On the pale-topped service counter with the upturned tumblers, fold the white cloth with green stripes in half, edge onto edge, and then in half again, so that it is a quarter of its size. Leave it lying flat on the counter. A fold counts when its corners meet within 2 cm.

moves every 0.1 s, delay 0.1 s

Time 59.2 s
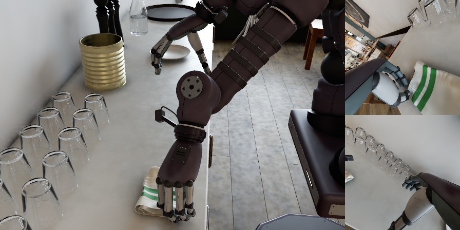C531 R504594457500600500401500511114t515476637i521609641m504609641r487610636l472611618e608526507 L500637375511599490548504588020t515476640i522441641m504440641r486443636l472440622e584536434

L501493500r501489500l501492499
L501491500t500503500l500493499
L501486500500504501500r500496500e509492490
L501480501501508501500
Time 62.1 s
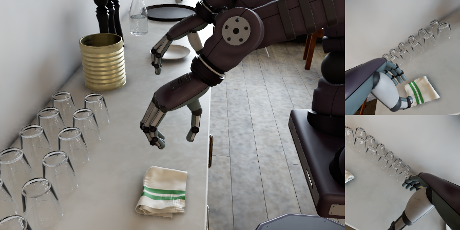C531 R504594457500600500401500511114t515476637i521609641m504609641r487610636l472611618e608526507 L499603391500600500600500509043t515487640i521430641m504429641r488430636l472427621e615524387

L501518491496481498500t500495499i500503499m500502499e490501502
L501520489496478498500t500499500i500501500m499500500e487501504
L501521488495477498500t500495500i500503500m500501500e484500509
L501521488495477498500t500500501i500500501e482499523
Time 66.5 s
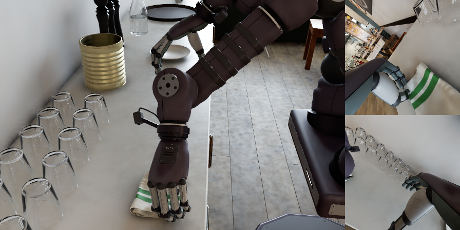C531 R504594457500600500401500511114t515476637i521609641m504609641r487610636l472611618e608526507 L497636374518598495531499595010t515470639i521445640m504445640r488449636l472447621e577537425

L500483494500504500500t500504501i500498501m500497500r500492500l500493500
L500476497501508501500t500503500
L501470503502512502500l500494500e524483482
L501468508502515503500e529481479
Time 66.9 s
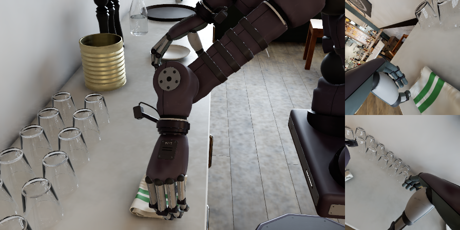C531 R504594457500600500401500511114t515476637i521609641m504609641r487610636l472611618e608526508 L496630372518598495536498593016t515473640i521443641m504442640r488442636l472441621e579536422

L500472511502518503500
L500479512503520503500
L500485513503521503500
L500488514503521504500
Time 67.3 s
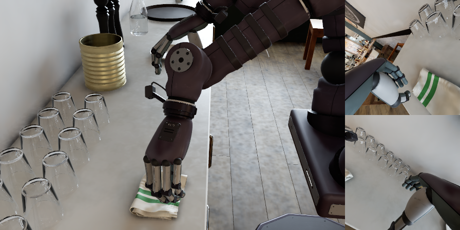C531 R505594457500600500401500511114t515476637i521609641m504609641r487610636l472611618e608526508 L496622376514599495553497584016t515474640i521443641m504442640r488441636l472439621e588530416

L500488516503521504500
L500488517503521504500
L500489518503521504500
L500489518503521504500
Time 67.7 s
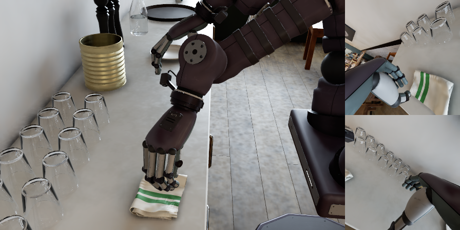C531 R504594457500600500401500511114t515476637i521609641m504609641r487610636l472611618e608526507 L495619380508600495572497570016t515474640i521443641m504442640r488441636l472439621e596526408

L500489518503521503500
L500488517503521503500
L500488517504521503500
L500489516503520503500
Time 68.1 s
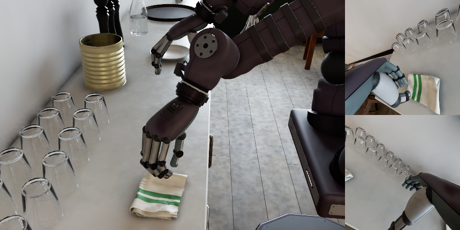C531 R504594457500600500401500511114t515476637i521609641m504609641r487610636l472611618e608526507 L495615386504600497586498551016t515474640i521443641m504442640r488441636l472439621e602525400

L500491514503517503500
L500492511502514503500
hold
L501497504
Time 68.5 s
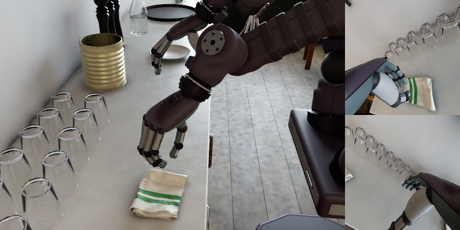C531 R504594457500600500401500511114t515476637i521609641m504609641r487610636l472611618e608526507 L494613390500600499594500535016t515474640i521443641m504442640r488441636l472439621e606525390

hold
hold
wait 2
L501500502500502500500t500511500i500488500m500489500r500489500l500490500
L500501503500504499500t500523500i500477500m500479500r500477500l500480501
